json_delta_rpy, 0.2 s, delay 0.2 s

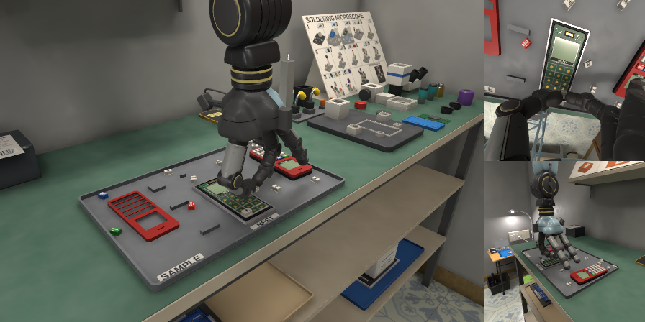R 388 -363 43, -1 -6 -100, -15 -99 6, 3, tips 0 -15 158, 30 118 163, 0 11 160, -30 118 162. Camera 170 102 345, 41 -80 -44, -89 -46 0

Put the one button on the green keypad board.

{"arm": {"position": {"x": 9.0, "y": 6.1, "z": -0.5}, "rotation": {"roll": 0.0, "pitch": 0.0, "yaw": 20.4}, "grip": 0.00}}
